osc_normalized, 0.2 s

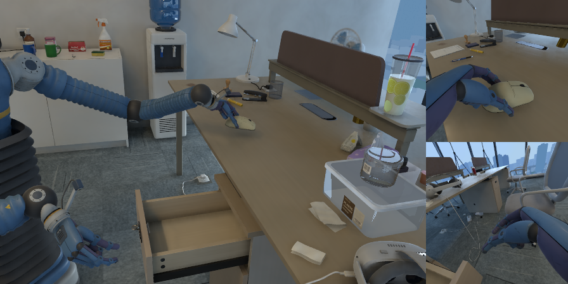R 822 -99 730, 61 53 -59, 66 -75 0, 19, tips 16 17 144, 15 66 142, 6 35 80, -9 32 71. L 796 716 815, 60 26 -75, 39 -92 -1, 62, tips 15 -7 145, 24 -82 142, 6 -86 143, -9 -35 58. Camera 1346 -574 1379, -41 80 -43, 88 47 4

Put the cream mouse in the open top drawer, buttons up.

[0.000, 0.000, 0.000, 0.000, 0.000, 0.000, 0.71, 0.000, 0.000, 0.000, 0.000, 0.000, 0.000, 0.000, 0.000, 0.000, 0.000, 0.000, 0.000, 0.054, -0.283, 0.000, 0.001, 0.000, -0.203, 0.19, 0.000, 0.000, 0.000, 0.000, 0.000, 0.000, 0.000, 0.000, 0.000, 0.000, 0.000, 0.000]
